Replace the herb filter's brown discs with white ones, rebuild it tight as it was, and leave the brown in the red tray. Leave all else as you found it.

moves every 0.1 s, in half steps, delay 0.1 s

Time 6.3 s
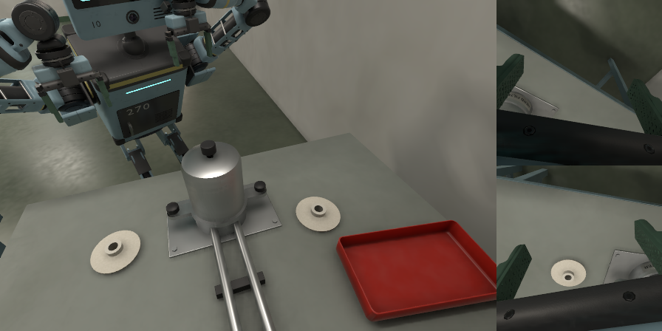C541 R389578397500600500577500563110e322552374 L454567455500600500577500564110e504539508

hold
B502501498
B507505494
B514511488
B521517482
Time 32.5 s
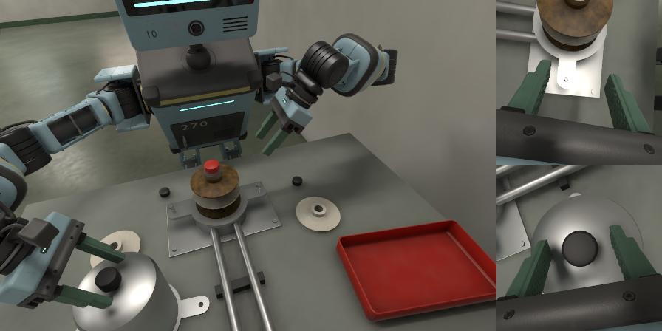C541 R442597294557582507512500401062e373576353 L501590368441580492487500599058e587568425

R470462507 L407494460500538497500e421490405
R471464524500498500500 L412500463499536498500e419496416
R474470555 L427510473499528498500e428498434
R477480582502496499500 L442516483499518498500
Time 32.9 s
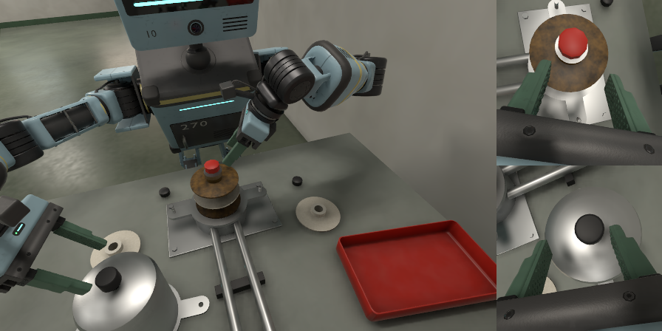C541 R436590300557582507513500401062e366573356 L482590361443582508513500599058e570566406

R482490606502494496500 L458526494499510498500
R488498617502494496500 L470530500
R493506623500494497500e423510551 L480528503
R495510624500494497500 L487522502
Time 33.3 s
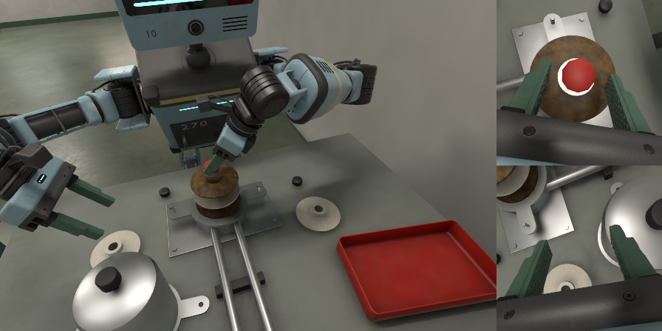C541 R433589325559580509517499401062e348576366 L475596360444582510518500598058e565568402

R496512618502494496500 L494512502
R499514606503494498500
R501512582503496498500 L500500500
R502510556
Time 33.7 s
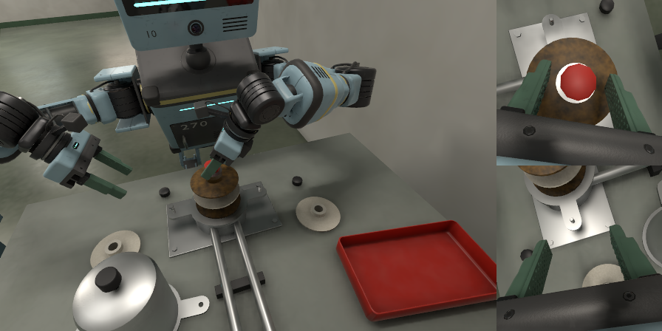C541 R432592347560579512520499402062e338579374 L474598360444582510517500598058e564569401

R500506527502498499500
hold
hold
hold
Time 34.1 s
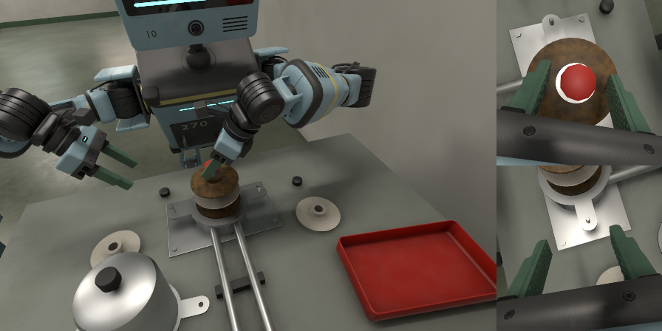C541 R433593351560579512520500402062e337579376 L474598360444582510517500598058e564569401

L500500500500500500460
L500500500500500500460
R500500500 L500500500500500500460
L500500500500500500460
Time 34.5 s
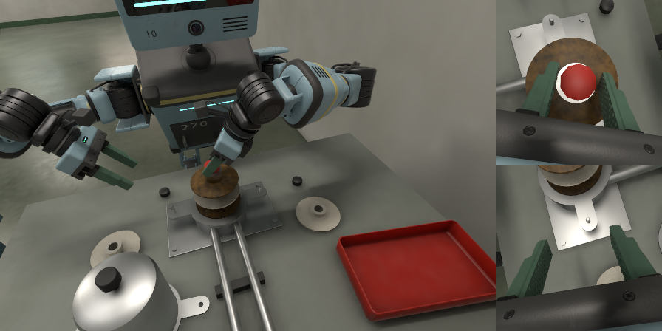C541 R433593350560579513521500402062e337579376 L474598360444582510517500598035e564569401

L500500500500500500490
L500500500500500500490
L500500500501498502490
L500500500501488502500
L499500498500474500500
L499500496500458500500
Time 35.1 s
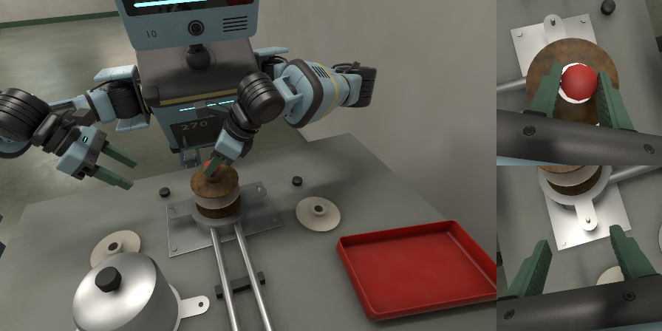C541 R433593351560579513521500402062e337579376 L474598360443582504508500600035e566568403

L499500496500446500500
L499500496500440500500e518454531
L501500494500438500500
L501500494500436500500
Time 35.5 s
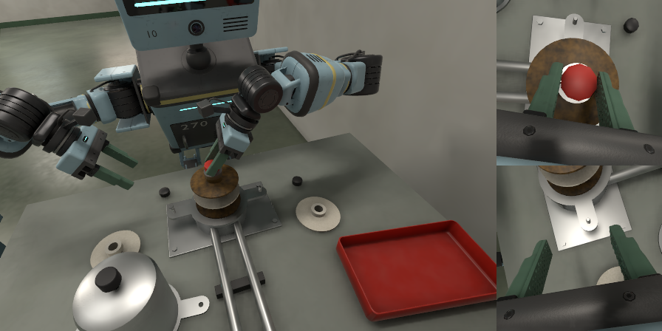C541 R433593351560579513521500402062e337579376 L474598359445582483471500596035e570559409

L501500494500436500500
L501500494502440499500e483454510
L501500494502446499500e482474499
L502500496500458500500e486494491
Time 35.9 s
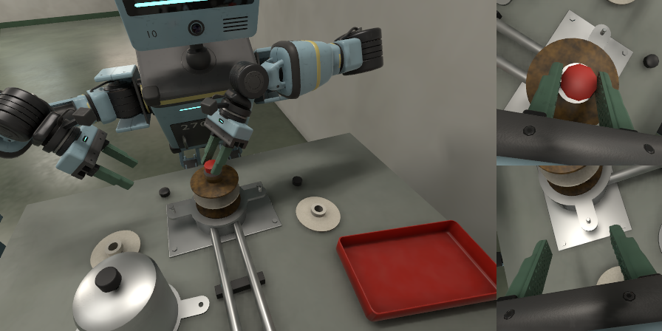C541 R433593351560579513521500402062e337579376 L474598358460582459428500570035e567550412

L500500497500470500500e490506487
L500500497500484500500
hold
hold
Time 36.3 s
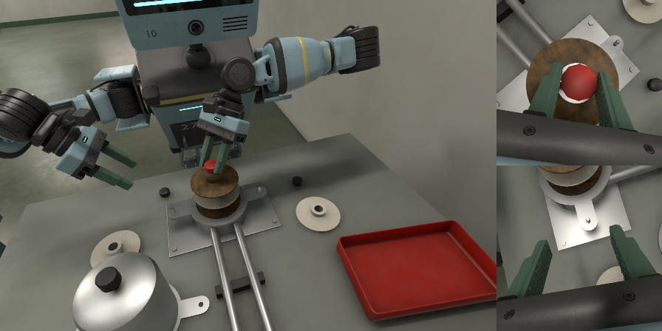C541 R433593351560579513521500402062e337579376 L475598358466582454419500559035e566551410

L499500498500500500510
L499498498500500500507
hold
L496500498500502500500
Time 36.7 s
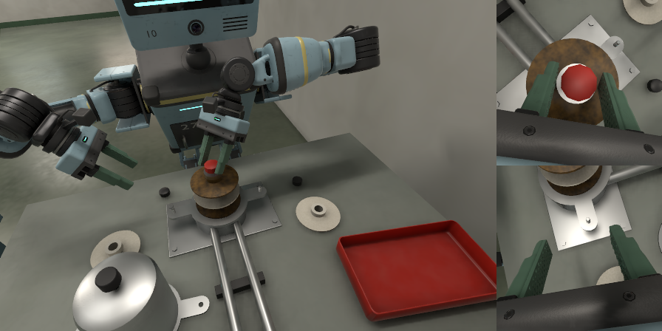C541 R433593350560579513521500402062e337579376 L474597358466582453419500559042e566551410

L482500493500514500500
L474502492501530502500
L506502518501536502500
L541502544500538500500
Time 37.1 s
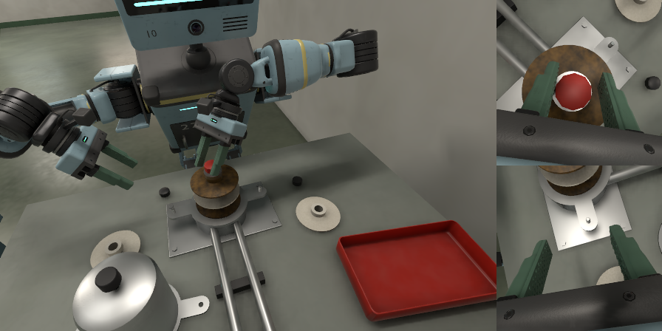C541 R433593350560579513521500402062e337579376 L472598357460582459428500570043e568555409

L546500528500538500500
L524500492500538500500
L476500465500536500500
L438500464500534500500e443510448
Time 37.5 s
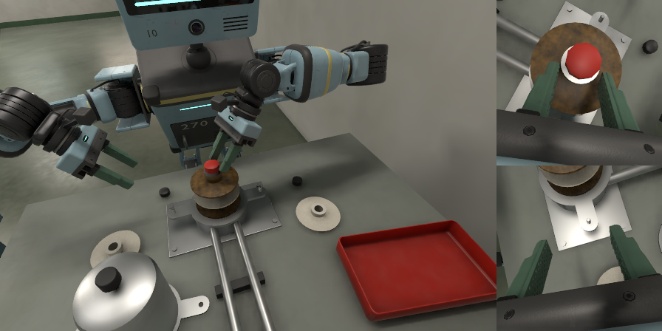C541 R433593351560579513521500402062e337579376 L478598360450582472451500587043e572563410

L445500484500520500500
L478500511
L528498531
L566498531
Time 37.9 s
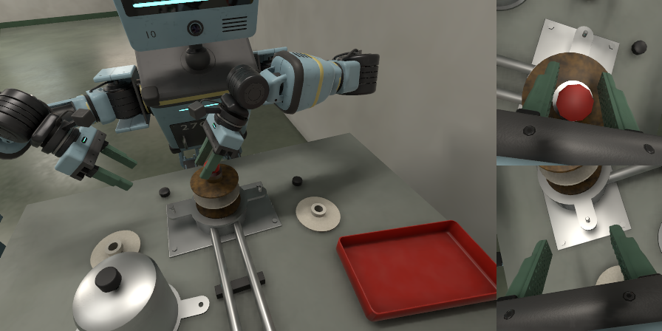C541 R432593350560579513521500402062e337579376 L470598359447582479463500593043e570563407

L555498513
L520500487
L470500467
L436502468
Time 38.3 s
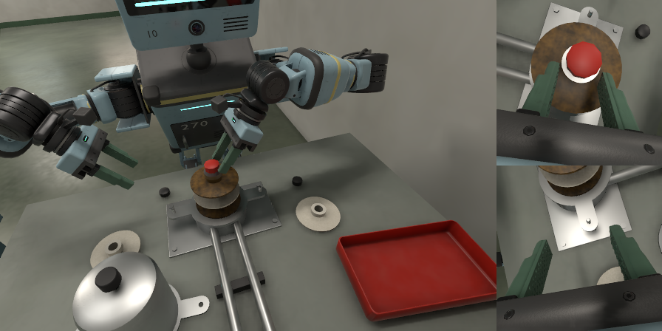C541 R433593351560579513521500402062e337579376 L478597360446582479463499593043e572565409

L446500485e460484473
L480500510e493482500
L528500531
L564498532
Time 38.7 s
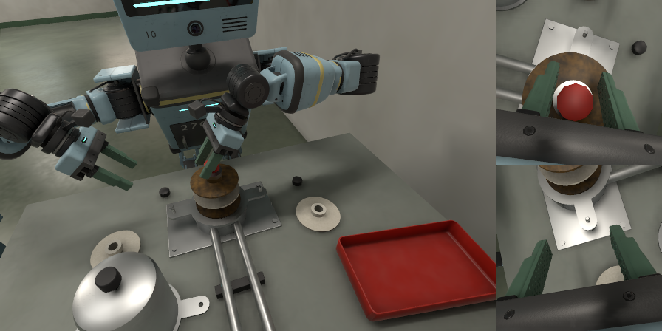C541 R432593350560579513521500402062e337579376 L470597359447582479462500593043e570562407

L554500512
L520500487
L472500469
L436500468
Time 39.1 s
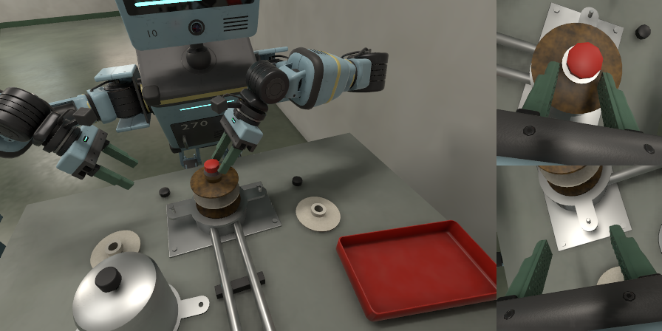C541 R433593351560579513521500402062e337579376 L478597360446582479463499593043e572564409

L446500485
L480500510
L528500531
L563498530e554502545
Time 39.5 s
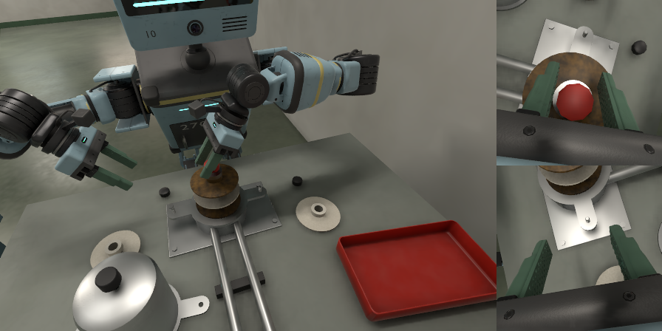C541 R432593350560579513521500402062e337579376 L470597359447582479462500593043e570563407

L554498512e537502532
L520498487e505504504
L472500469
L437502470
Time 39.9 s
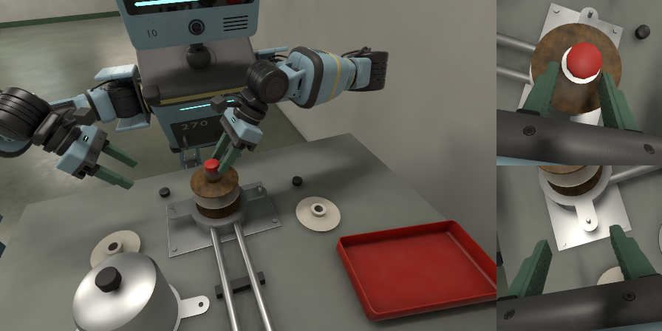C541 R433593351560579513521500402062e337579376 L476597359446582479463499593043e572564409

L446502485
L480500510
L528498531
L564498532
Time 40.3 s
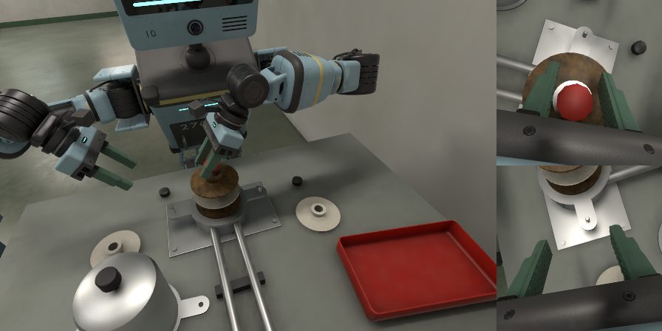C541 R432593350560579513521500402062e337579376 L470597359447582479462500593043e570563407

L555500513
L520500487
L470500467e469490476
L436500468
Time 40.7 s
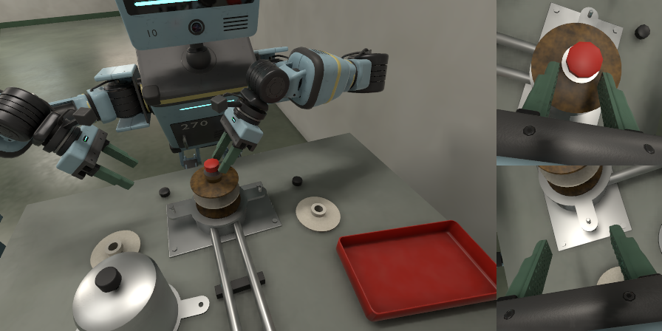C541 R433593351560579513521500402062e337579376 L478597360446582479463499593043e572564409

L446500485
L480500510
L528500531
L563498530
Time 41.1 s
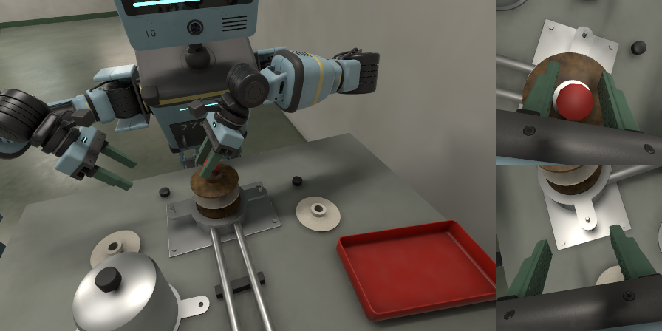C541 R432593350560579513521500402062e337579376 L470597359447582479462500593043e570563407

L554498512
L520498487
L472500469
L437500470
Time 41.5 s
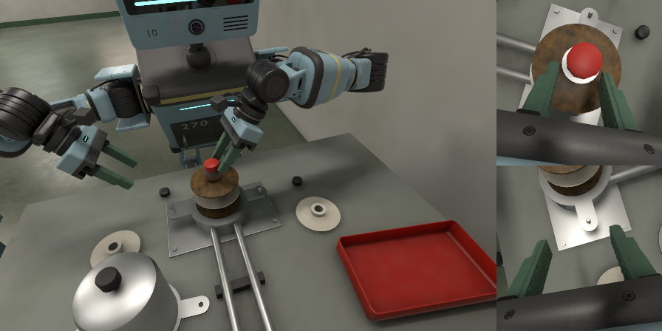C541 R433593351560579513521500402062e337579376 L476596359446582479463499593043e572564409

L448502487e457482472
L481502512
L528500531
L558498531
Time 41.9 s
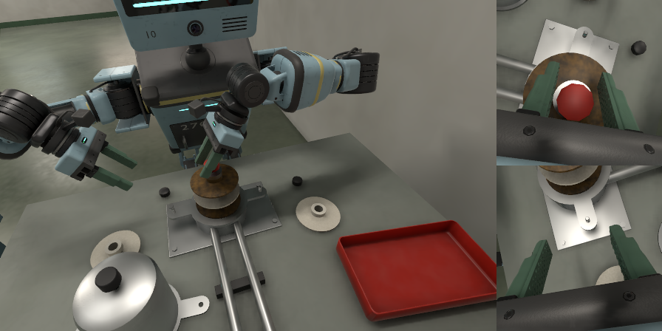C541 R432593350560579513521500402062e337579375 L470597359447582479462500593042e570562407

L530500510
L485500486
L474502482
hold
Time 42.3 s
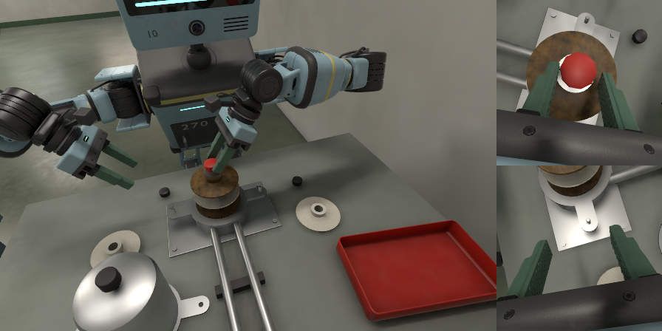C541 R432593351560579513521500402062e337579376 L474597360447582479462500593042e570563408

hold
hold
L499500498500500500460
L499500498500500500460
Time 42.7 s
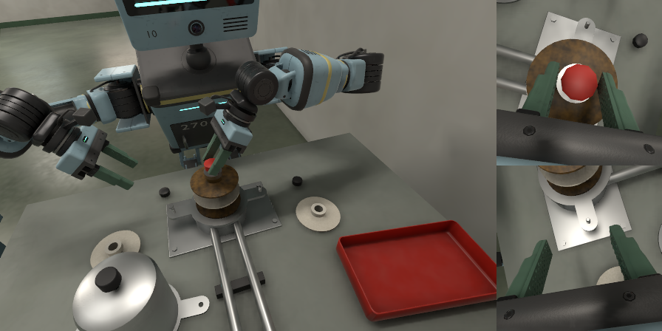C541 R433593351560579513521500402062e337579376 L474597359447582479462500593038e570563408

L500500500500500500462
hold
hold
L500496500
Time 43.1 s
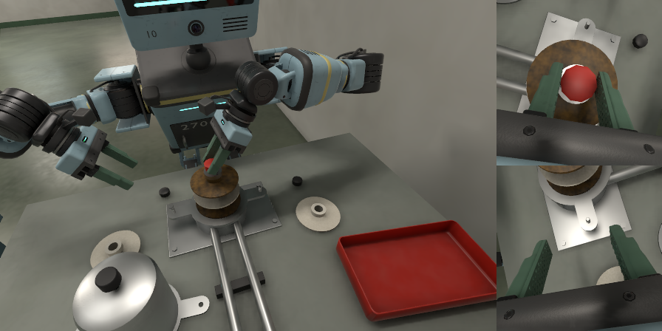C541 R433593351560579513521500402062e337579376 L474597359447582479462500593035e570563408

L500494500
L500492500
L500492500
hold
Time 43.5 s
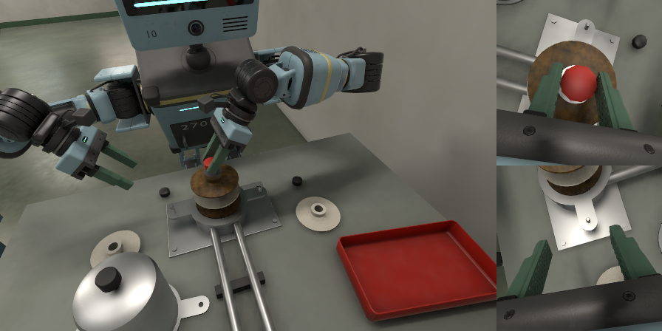C541 R433593351560579513521500402062e337579376 L474595359447582479462500593035e570563408

hold
hold
R518498504 L501480502
R536496508 L504462502
R560494513500500503500e538482467 L516466505
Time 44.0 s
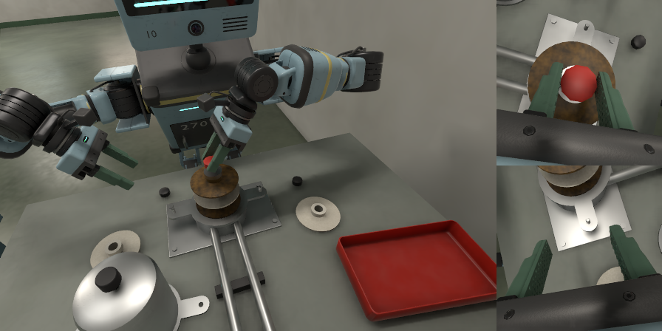C541 R435592351560579513521500402062e339579373 L474592359447582479462500593035e570561408

R578492517e553472457 L532482513500502500500
R590494520498500504500e565476451 L557506522500504500500e546512538
R596496521498500504500e576478448 L576530528500506500500e560528550
R598500521500500503500e579478453 L587552532e569542561
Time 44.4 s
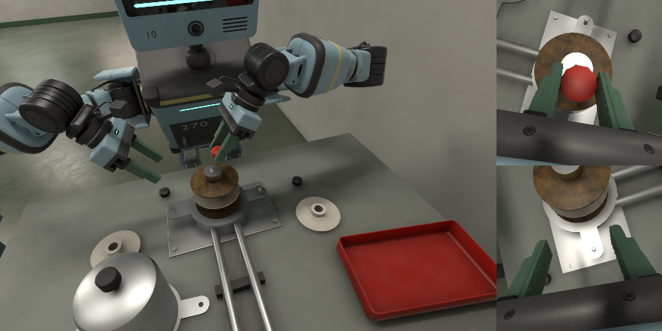C541 R452591355558581512521500402062e353573363 L483591363446582479464500593035e579563416

R593506520500500503500e580480460 L589568535500504500500e569554568
R578512517e567486469 L586578535500506500500e563558573
R562520513 L582586533502506499500e553556570
R543528510500500500500e523502488 L577592529502504499500e543552570
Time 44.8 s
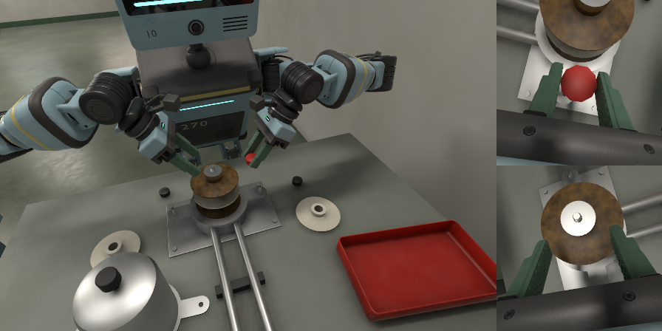C541 R471593359556582512521500402062e368570356 L502606370445582481468500595035e592576431

R528532507e521506492 L569596525500504500500e535548569
R520526503e514512492 L558600521
R514522502 L546600518502502499500
R507512502 L528586511
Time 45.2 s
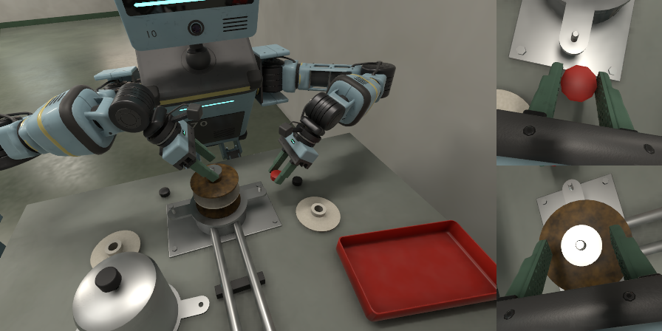C541 R477600360556582512521500402062e372572354 L518630376445582483470500596035e598586444

L514566505
L504544502499500498500
R499500498 L500526500
L500512500
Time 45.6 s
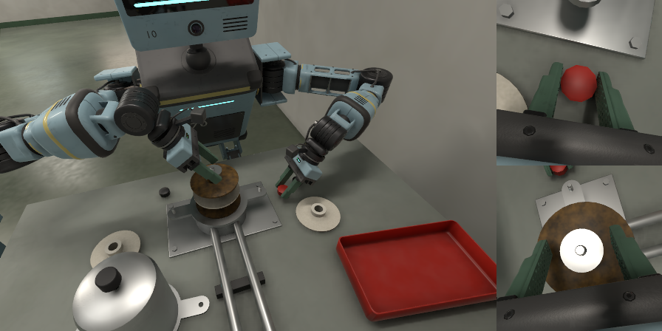C541 R478600360556582512521500402062e372572354 L519640377445582483471500596035e598590446

hold
hold
L500500500500500500500
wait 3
R500500500500500500460 L500500500500500500527
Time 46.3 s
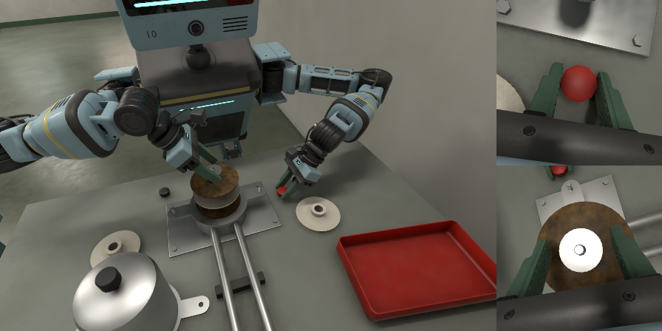C541 R478600360556582512521500402062e372572354 L519641377445582483471500596035e598590446

R500500500500500500460
R500500500500500500460
R500500500500500500490
R500500500500500500490
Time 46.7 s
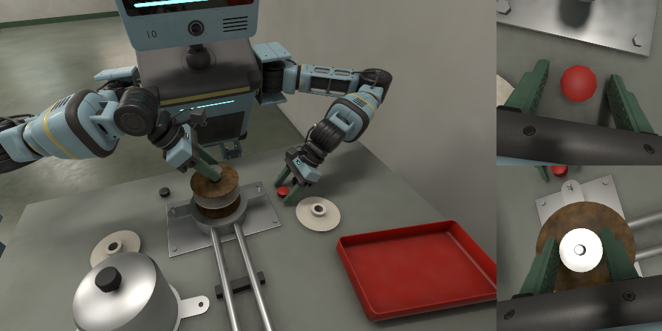C541 R478600360556582512521500402043e372572354 L519641377445582483471500596062e598590446

R500500500500500500490
R500492500 L500492500
R500472500 L500472500
R498454501 L495448496
R496452501 L482428493
R486464501500496500500 L465416486500498503500
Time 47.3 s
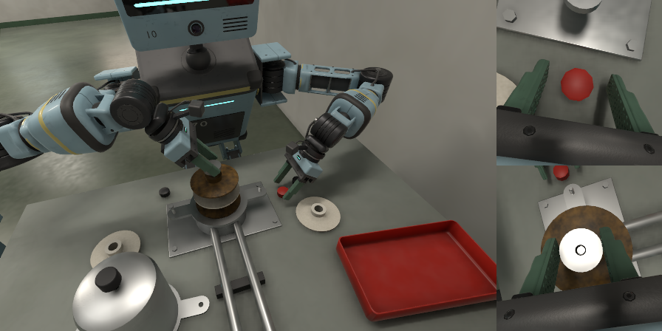C541 R477592360556582512521500402043e373569355 L518631376445582483471500596062e598587444

R464486499500492500500 L444410479500496503500e483462450
R440508497500486500500e449518516 L428412474499494506500e470452437
R416532498500480500500e428532524 L416416468499494506500
R403546501500478500500e414544532 L411422465498494507500
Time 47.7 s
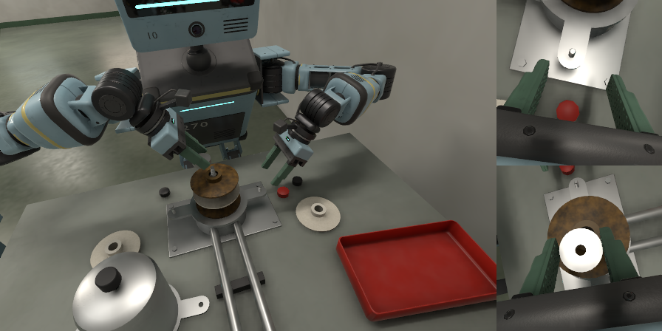C541 R468592360555582516529500404043e363572358 L506614372443580480467500595062e592578432

R398560501500478500500e411550542 L405432464498494507500
R400564500500476500500e422544546 L408442464
R403572501501476502500e427542550 L419462469498496504500
R409576499500478500500e433538553 L432484473498496504500
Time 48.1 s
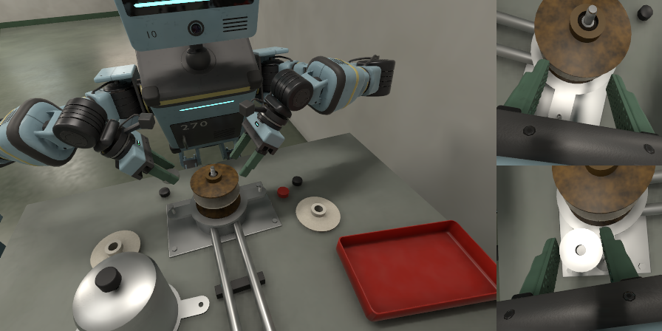C541 R446605360552582526545500411043e345583368 L485600364441578478464500593062e581569416

R416584501500480500500e444532552 L451510482
R423588501500482500500 L466522485
R437594500500486500500 L477526490
R454590499500490503500 L485522494
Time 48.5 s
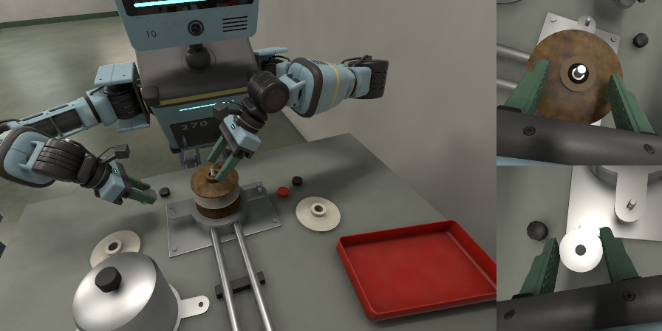C541 R428624360548581533557500418043e334590379 L475602360441577476463500593062e575569410

R474576499500494503500 L493510498
R490554500
R498534501 L500500500
R500520500
